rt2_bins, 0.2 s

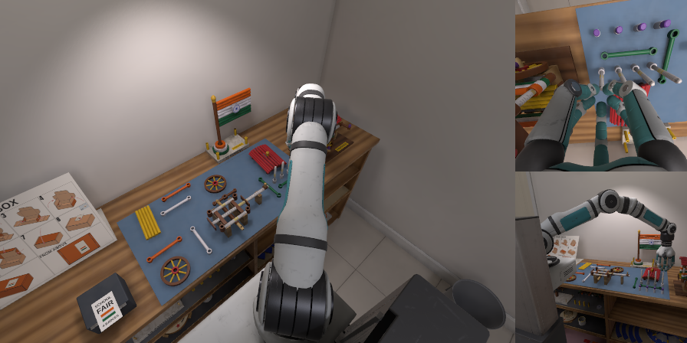R 512 -532 139, 0 0 -100, 87 50 0, 20, tips 0 -18 146, 17 -6 147, 10 15 147, -10 15 147, -17 -6 147. Base. Camera 3 132 888, 51 -43 -74, -65 -76 0

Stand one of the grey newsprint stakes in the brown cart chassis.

0 127 128 124 128 128 128 223 128 128 128 128 128 128 128 128 128 128 128 128 128 128 128 128 128 128
